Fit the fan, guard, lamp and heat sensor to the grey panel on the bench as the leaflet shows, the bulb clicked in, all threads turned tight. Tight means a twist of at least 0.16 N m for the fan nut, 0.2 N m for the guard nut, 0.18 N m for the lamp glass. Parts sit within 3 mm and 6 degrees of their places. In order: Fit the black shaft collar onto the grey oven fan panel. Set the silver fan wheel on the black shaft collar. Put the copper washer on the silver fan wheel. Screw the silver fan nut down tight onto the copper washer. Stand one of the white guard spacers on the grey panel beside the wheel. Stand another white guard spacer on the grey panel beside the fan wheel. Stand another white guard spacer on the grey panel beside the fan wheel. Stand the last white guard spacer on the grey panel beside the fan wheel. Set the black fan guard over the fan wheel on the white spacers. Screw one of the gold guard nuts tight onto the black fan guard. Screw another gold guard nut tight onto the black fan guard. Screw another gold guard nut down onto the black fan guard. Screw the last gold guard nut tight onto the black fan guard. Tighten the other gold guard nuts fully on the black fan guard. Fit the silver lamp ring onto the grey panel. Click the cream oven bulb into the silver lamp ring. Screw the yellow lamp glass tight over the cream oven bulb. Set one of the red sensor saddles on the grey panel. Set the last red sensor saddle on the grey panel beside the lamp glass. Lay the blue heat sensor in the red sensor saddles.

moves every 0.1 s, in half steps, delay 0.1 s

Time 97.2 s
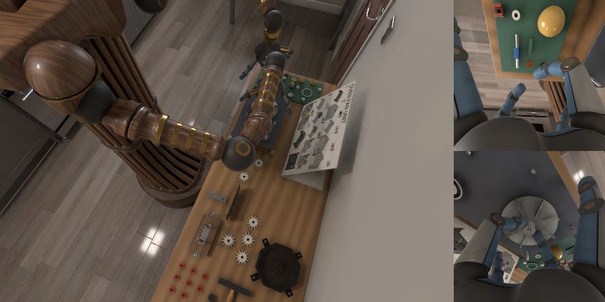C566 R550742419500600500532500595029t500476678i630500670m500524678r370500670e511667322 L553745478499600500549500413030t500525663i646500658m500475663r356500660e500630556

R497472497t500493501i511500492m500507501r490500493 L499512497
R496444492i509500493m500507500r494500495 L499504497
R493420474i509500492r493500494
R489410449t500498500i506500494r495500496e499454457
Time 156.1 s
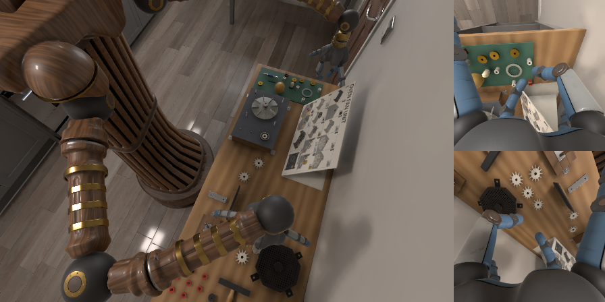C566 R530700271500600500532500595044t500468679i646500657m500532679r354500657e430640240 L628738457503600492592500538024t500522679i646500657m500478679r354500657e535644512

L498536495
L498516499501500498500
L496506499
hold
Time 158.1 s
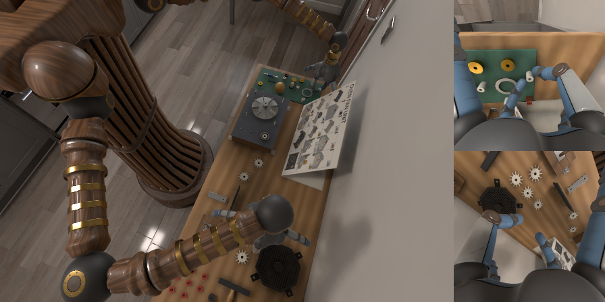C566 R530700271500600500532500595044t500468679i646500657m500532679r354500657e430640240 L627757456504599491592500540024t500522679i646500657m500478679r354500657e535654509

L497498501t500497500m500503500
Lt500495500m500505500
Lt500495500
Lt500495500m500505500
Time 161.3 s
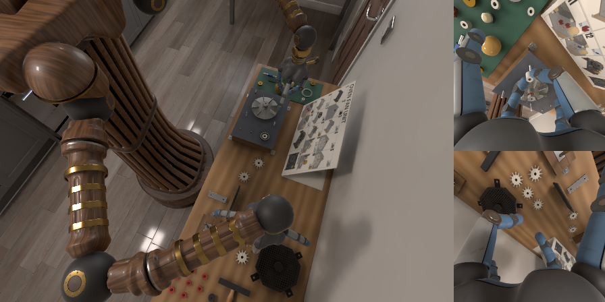C566 R530700271500600500532500595044t500468679i646500657m500532679r354500657e430641240 L574731430496600491591500459010t500515678i616500677m500485678r384500677e528635526

L493514497
L497506501
hold
hold
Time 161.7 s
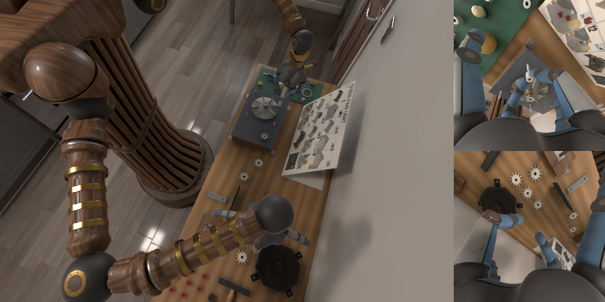C566 R530700271500600500532500595044t500468679i646500657m500532679r354500657e430641240 L573733429496599490591500459010t500515678i616500677m500485678r384500677e529637526

L499500502
L500504504
L500508504
L500510504
L500510504
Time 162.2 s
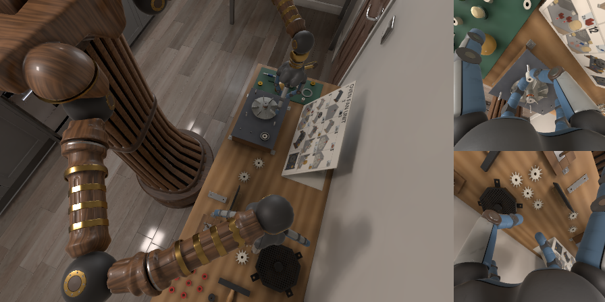C566 R530700271500600500532500595044t500468679i646500657m500532679r354500657e430641240 L573734430496599490591500459010t500515678i616500677m500485678r384500677e528637526

L499510502
L497508501
L497508501
L499510502
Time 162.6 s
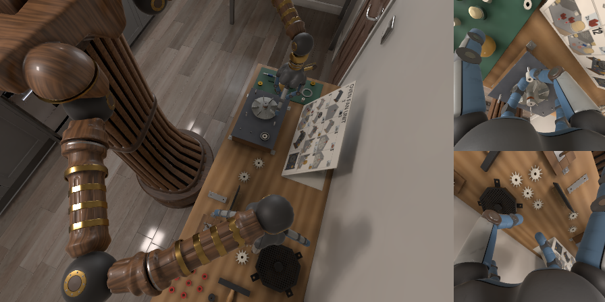C566 R530700271500600500532500595044t500468679i646500657m500532679r354500657e430641240 L573737430495599490591500459010t500515678i616500677m500485678r384500677e529639526

L499510502
L499510502
L499510502
L499510504
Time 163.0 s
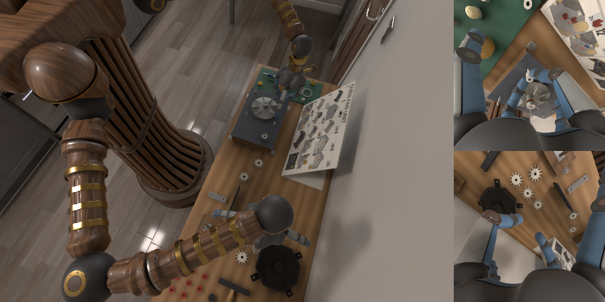C566 R530700271500600500532500595044t500468679i646500657m500532679r354500657e430641240 L574739430495599490591500459010t500514678i616500677m500485678r384500677e529640525

L499510504
L499510502
L499512502m503513493
L499512502
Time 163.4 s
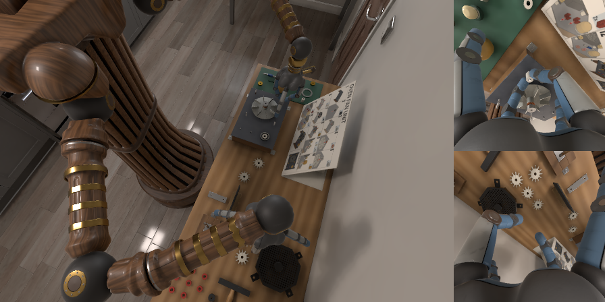C566 R530700271500600500532500595044t500468679i646500657m500532679r354500657e430641240 L574742430496599490591500459010t500514678i616500677m499485679r384500677e529642525

L497510501
L497508503
L499506504
hold
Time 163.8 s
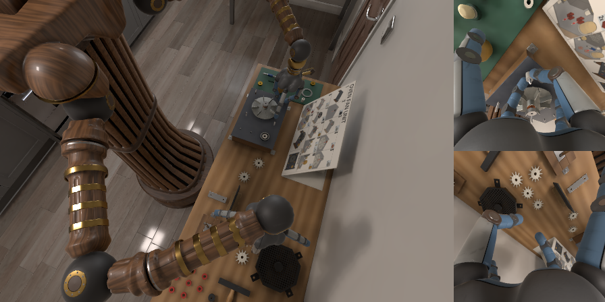C566 R530700271500600500532500595044t500468679i646500657m500532679r354500657e430641240 L573744430495599490591500459010t500514678i616500677m500485679r384500677e529643525

hold
Lt500492495m502512493
Lt500497498m501505497
Lt500501500m500499500
Lt500501500m500499500
Lt500502500m500498500
Lt500502500m500498500
Lt500504500m501497500
Li502500499r498500499
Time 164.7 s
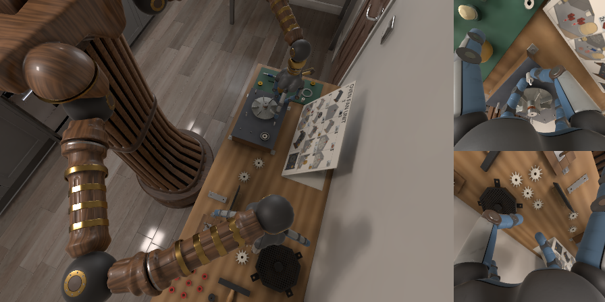C566 R530700271500600500532500595044t500468679i646500657m500532679r354500657e430641240 L574744430496599490591500459015t500517678i616500677m500482679r384500677e529643525

Li516500491m500498500r485500492
Lt500501500i523500486r483500491
L497496501i522500486r483500490
L497480501t500501500i516500489r484500489
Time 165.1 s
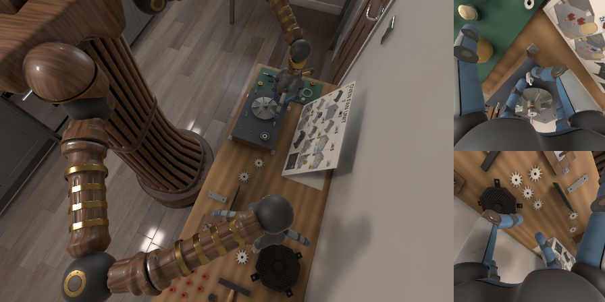C566 R530700271500600500532500595044t500468679i646500657m500532679r354500657e430641240 L574744430496599490591500459020t500520678i628500671m500480679r373500671e529643525

L501458503t500502500i510500492m500499500r487500490
L522444510r490500492
L550442521500498500500i503500497m500499500
L579460529500494500500r497500497
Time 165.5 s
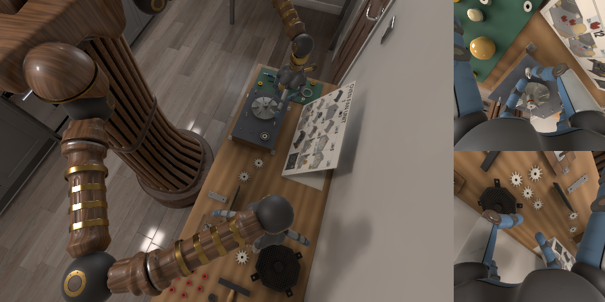C566 R530700271500600500532500595044t500468679i646500657m500532679r354500657e430641240 L576737431496599490591500459023t500521678i644500659m500479679r357500660e529639526

L596488534502494501500i501500499
L596512534500494500500
L582530531501494498500r497500497
L556544523
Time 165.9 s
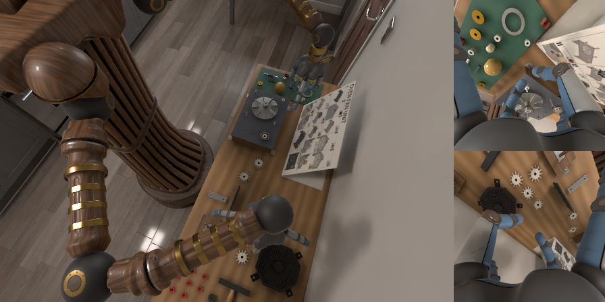C566 R530700271500600500532500595044t500468679i646500657m500532679r354500657e430641240 L595733437495599490593501462023t500522678i646500658m500479679r357500660e531638521

L529550513501496496500
L511544506
L501530503
L497518503
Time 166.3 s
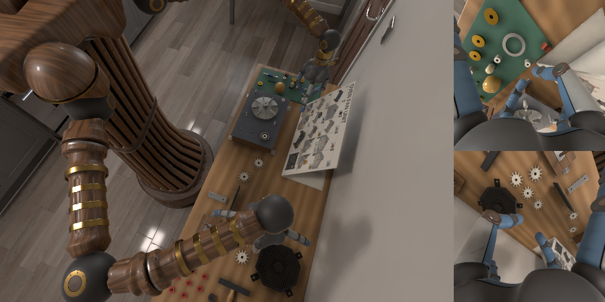C566 R530700271500600500532500595044t500468679i646500657m500532679r354500657e430641240 L604742440496600491594500465023t500522678i646500657m500479679r357500660e533644517

hold
hold
hold
L499516502
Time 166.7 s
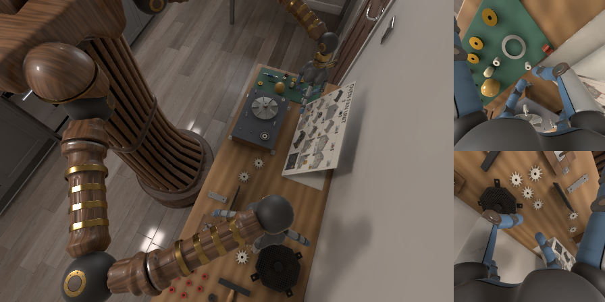C566 R530700271500600500532500595044t500468679i646500657m500532679r354500657e430641240 L604745440497600491594500465023t500522678i646500657m500479679r357500660e533645517

L500536504
L500546504497500501500
L500544504
L497536503500500500500
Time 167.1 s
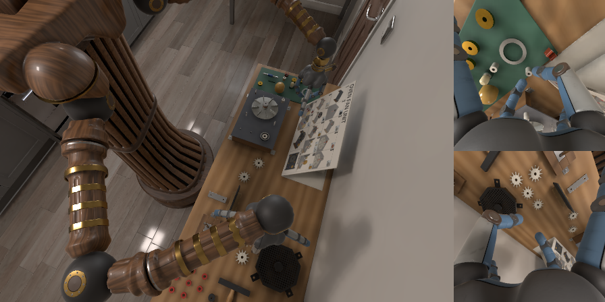C566 R530700271500600500532500595044t500468679i646500657m500532679r354500657e430641240 L604753441496599490594500465023t500522678i646500657m500479679r357500660e533649516

L497524501
hold
L497502501
Lt500498501m500503500r497500497
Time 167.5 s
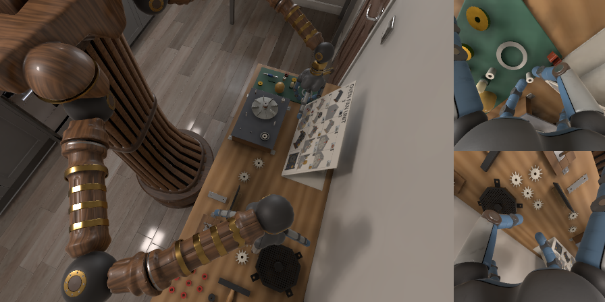C566 R530700271500600500532500595044t500468679i646500657m500532679r354500657e430641240 L604757441496599490594500465023t500522678i646500657m500479679r357500660e533653515

Lt500496501m500505500
Lt500496500
Lt500494500m500505500r497500497
Lt500494500m500505500
Lt500495500m500505500
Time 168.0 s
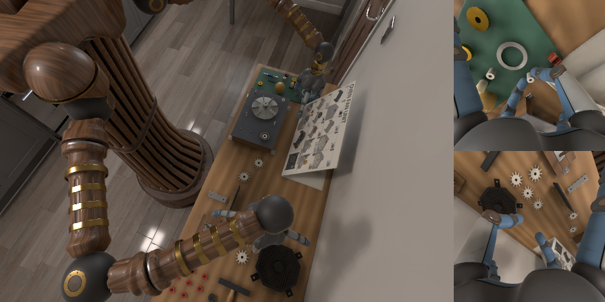C566 R530700271500600500532500595044t500468679i646500657m500532679r354500657e430641240 L604757441496599490594500465013t500516679i646500657m500484679r358500661e533653515

Lt500498498m500504497
Lt500495496i496500504m500510494r499500499
Lt500491493i492500506m500515490r503500502
Lt500490494r507500505
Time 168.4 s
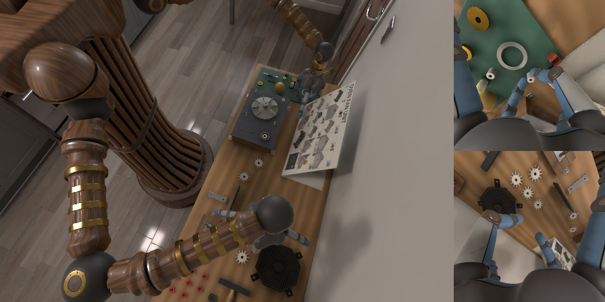C566 R530700271500600500532500595044t500468679i646500657m500532679r354500657e430641240 L604757441496599490594500465011t500515679i646500658m500485679r358500661e533653515

Li492500506r507500506
Li492500506r504500503
Lt500494497i492500505m501509495r502500501
Lt500496498i492500505m501505497
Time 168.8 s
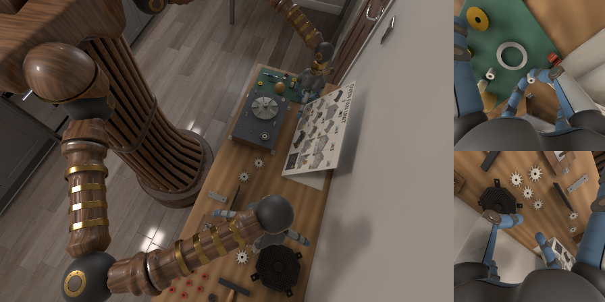C566 R530700271500600500532500595044t500468679i646500657m500532679r354500657e430641240 L604757441496599490594500465009t500515678i634500667m499486678r368500669e533653515

Li492500505
L497494501i494500504r502500501
L497474501t500496498i494500504
L493448502
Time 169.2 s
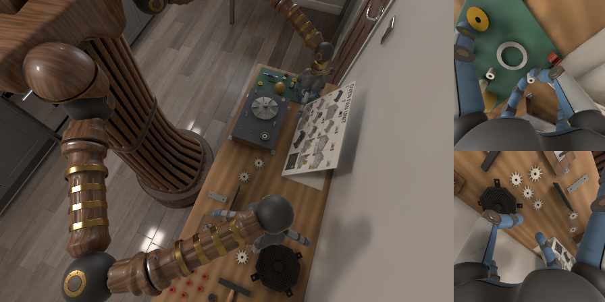C566 R530700271500600500532500595044t500468679i646500657m500532679r354500657e430641240 L604757441496599491594500465010t500515678i625500672m500485678r371500671e533651515

L476424502i499500501m500507497r502500501e492468522
L452412503
L421430505t500495498r502500501
L395456506t500494497i498500500m501509495r504500502
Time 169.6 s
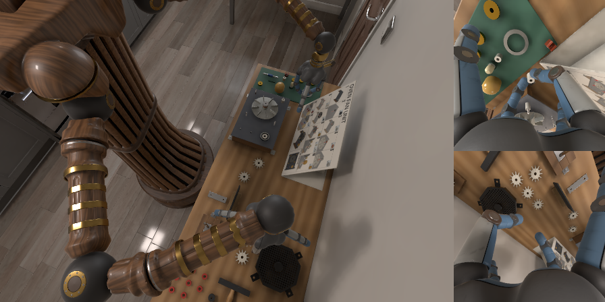C566 R530700271500600500532500595044t500468679i646500657m500532679r354500657e430640240 L599742441497600490594499465010t500515678i623500674m500485679r373500672e531644521

L383474505t500493496i497500501m501510494r505500503
L380480507t500492496i496500502m501512494r506500503
L378484506t500491495i495500502m500513493r505500503
L380484507i495500502m500514492
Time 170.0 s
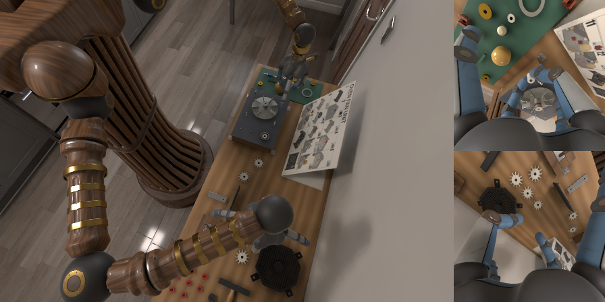C566 R530700271500600500532500595044t500468679i646500657m500532679r354500657e430640240 L572734442498600491594499465009t500514678i620500675m500486678r379500675e521636537

L385486506t500491495r503500501
L394486505m501514492
L409490504m501511494
L427496502m500506497r502500501
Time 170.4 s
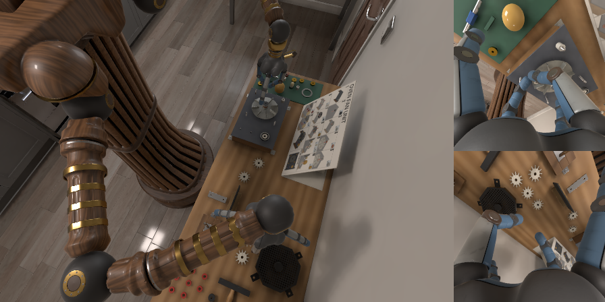C566 R530700271500600500532500595044t500468679i646500657m500532679r354500657e430640240 L548731443498600490594499465000t500509676i616500676m500494674r383500676e514632544

L454506502t500504504i530500481m500494505r471500481
L482508502t500501503m500497504
Lt500500503m500498504r476500483
Lt500496500m500502501
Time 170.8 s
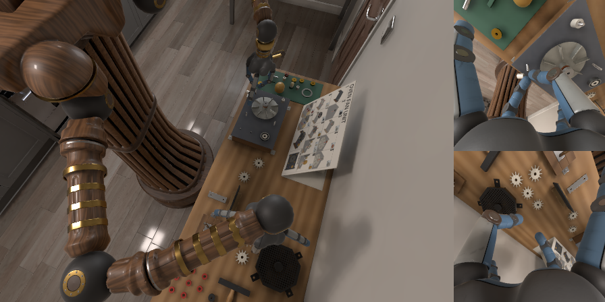C566 R530700271500600500532500595044t500468679i646500657m500532679r354500657e431640240 L540732443497600491594499465002t500511678i637500665m500490678r362500665e513633546

L497498501500500500500t500495500m500504500
Lt500496498i499500501m500506497r501500500
Lt500492495i494500505m500512493r507500506
Lt500496498i492500506m500506497r508500506
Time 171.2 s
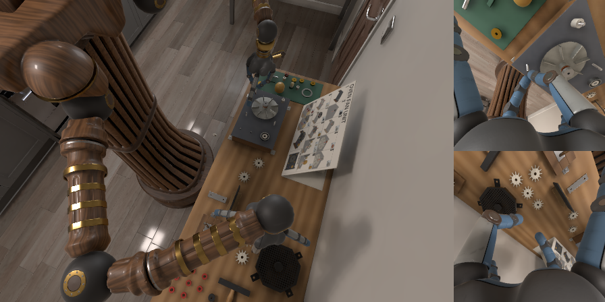C566 R530700271500600500532500595044t500468679i646500657m500532679r354500657e430640240 L540732443497600491594500465000t500508679i645500658m500492679r356500659e513633545

Li492500506r507500506
Li492500506r508500506
Lt500497498i493500505m500505497
Lr506500504
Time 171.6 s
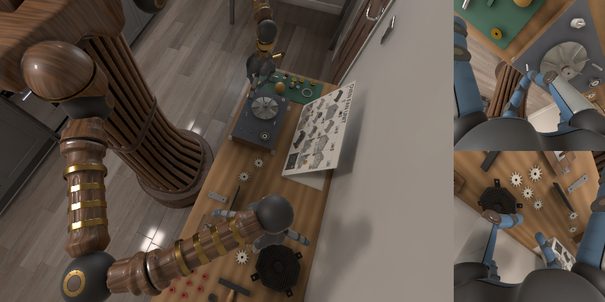C566 R530700271500600500532500595044t500468679i646500657m500532679r354500657e430640240 L540732443497599491594500465000t500508679i637500665m500492679r363500665e513633545

Lr503500502
hold
Lt500497498
hold
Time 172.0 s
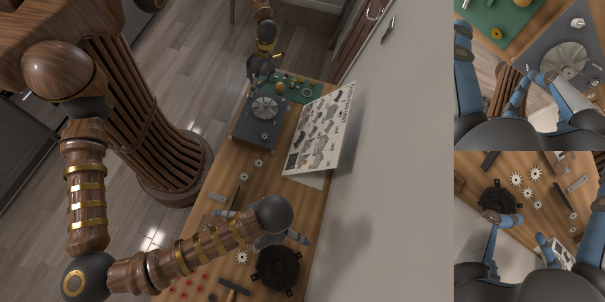C566 R530700271500600500532500595044t500468679i646500657m500532679r354500657e430640240 L540732443497599491594500465000t500508679i632500668m500492679r369500669e513633545

Lm500504497
Lt500498498
Lm500504498
hold
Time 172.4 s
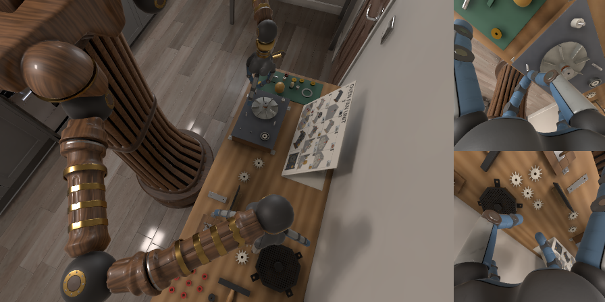C566 R530700271500600500532500595044t500468679i646500657m500532679r354500657e430640240 L540732443497599491594500465000t500508678i631500668m500492678r369500669e513633545

hold
hold
L494498528500492500500t500498499i501500500m500502498r499500499
L487498559501484498500t500504500i506500496m500496499r494500496
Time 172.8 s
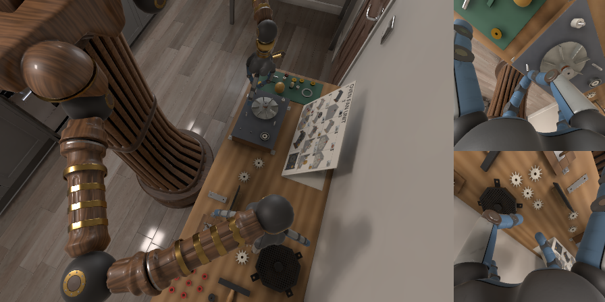C566 R530700271500600500532500595044t500468679i646500657m500532679r354500657e430640240 L540732443497599491594500466000t500509678i631500669m500492679r369500669e511632547

L479496590503472499500t500511500i511500492m500488500r488500491
L475494612504464500500t500514501i513500490m500485501r488500491
L474494622504460500500r491500492
L473496624504458500500m500493501r495500496
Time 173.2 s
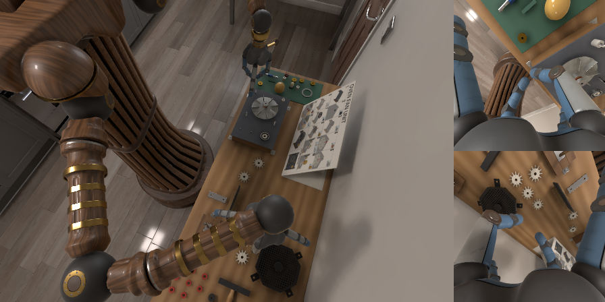C566 R530700271500600500532500595044t500468679i646500657m500532679r354500657e430640240 L536731464500600492599499488019t500520679i643500660m500481678r358500660e492628562

L475494625506458500500t500501500
L475494625506460502500
L475496623506460502500
L474496622506458502500t500499500m500501500
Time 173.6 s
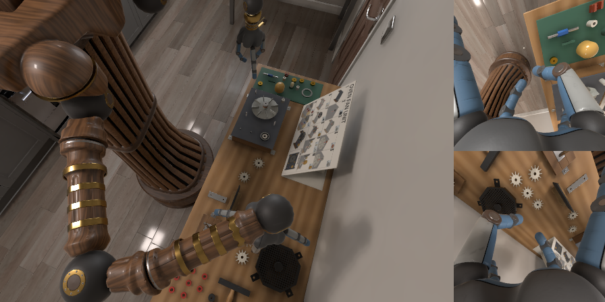C566 R530700271500600500532500595044t500468679i646500657m500532679r354500657e431640240 L531730488501600495599500516026t500523679i646500658m500477679r354500657e473624571

L475494619506460502500
L477494613504464501500
L480498595504468501500
L483502575504474501500
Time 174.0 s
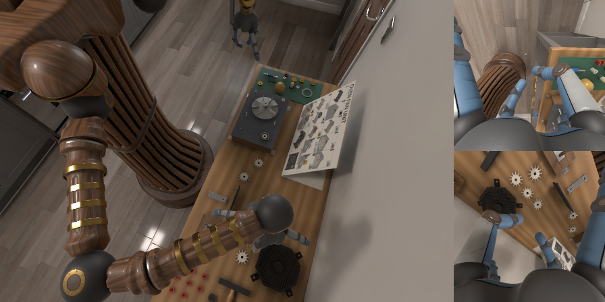C566 R530700271500600500532500595044t500468679i646500657m500532679r354500657e431640240 L526729514501600498590500544024t500522679i646500658m500478679r354500658e450619577

L491510546504486501500
L497516520
L498514506
L497506501
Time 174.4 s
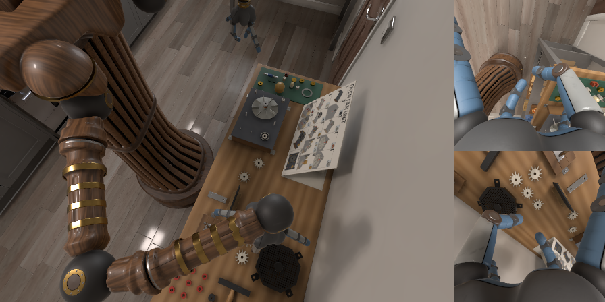C566 R530700271500600500532500595044t500468679i646500657m500532679r354500657e431640240 L524732526500600500583500555024t500522679i646500658m500478679r354500658e443619578

hold
hold
hold
hold
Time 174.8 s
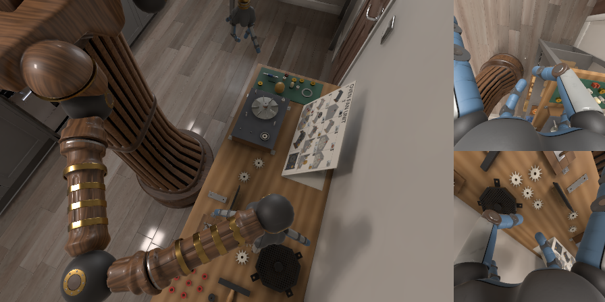C566 R530700271500600500532500595044t500468679i646500657m500532679r354500657e431640240 L524732526500600500584500555024t500522679i646500658m500478679r354500658e443620578

L499500497
hold
hold
hold
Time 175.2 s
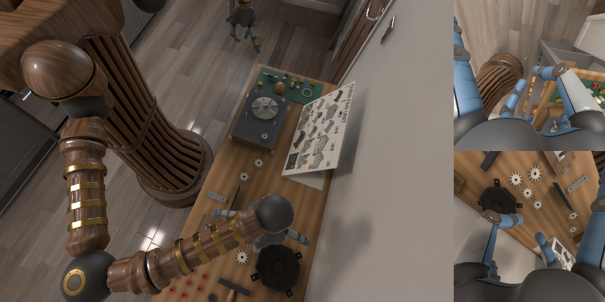C566 R530700271500600500532500595044t500468679i646500657m500532679r354500657e431640240 L524733526500600500584500555024t500522679i646500658m500478679r354500658e444620578

B497500498
B489499491
B478499481
B466499471
B455499463
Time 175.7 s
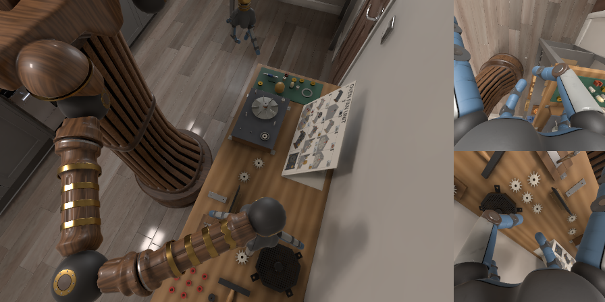C566 R519700268499600500535500594044t500468679i646500658m500532679r354500657e413640240 L523733522500600500586500552024t500522679i646500658m500478679r354500658e443620577

B447499456
B441500450
B437500447
B436500445
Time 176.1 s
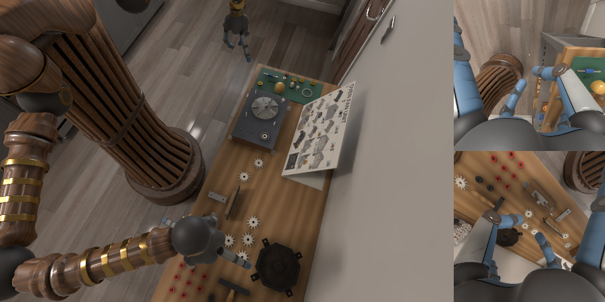C566 R473700258500600500548500588044t500468679i646500657m500532679r354500657e363640246 L512732509500600500592500539024t500522679i646500658m500478679r354500658e442620575

B436500445
B439500447
B444500452
B451499458
